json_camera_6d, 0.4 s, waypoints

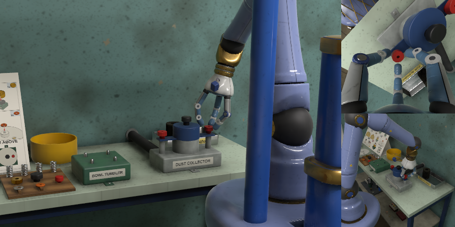R 118 28 1712, -26 96 12, -68 -27 68, 34, tips 0 -25 146, 21 13 147, -21 12 146. Base. Camera 521, 1 -98 -22
{"arm": {"position": [0.118, 0.028, 1.712], "rotation": [-0.686, -0.100, -0.721, -0.679, -0.268, 0.684], "gripper": 0.034, "thumb": [0.000, -0.025, 0.146], "index": [0.021, 0.013, 0.147], "middle": [-0.021, 0.012, 0.146]}, "base": [0.000, 0.000, 0.000]}

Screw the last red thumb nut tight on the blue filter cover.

{"arm": {"position": [0.117, 0.028, 1.712], "rotation": [0.175, 0.159, -0.972, -0.950, -0.233, -0.209], "gripper": 0.033, "thumb": [0.000, -0.024, 0.147], "index": [0.022, 0.012, 0.147], "middle": [-0.021, 0.012, 0.146]}, "base": [0.000, 0.000, 0.000]}
